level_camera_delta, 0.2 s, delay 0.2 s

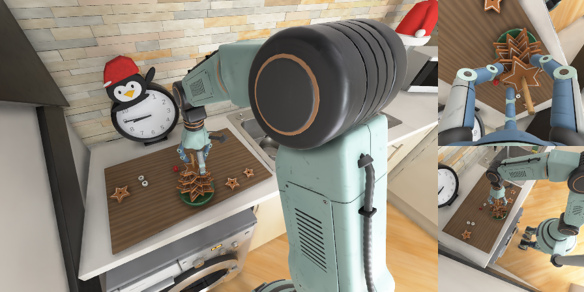R -72 467 428, 1 100 -3, -68 -2 -74, 59, tips 0 -23 146, 40 21 149, -39 20 149. Base. Camera 1539, 0 68 74, 100 0 0

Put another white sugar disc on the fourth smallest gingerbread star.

R500489500500500500493t500489495i487495483m511496484 B500500500
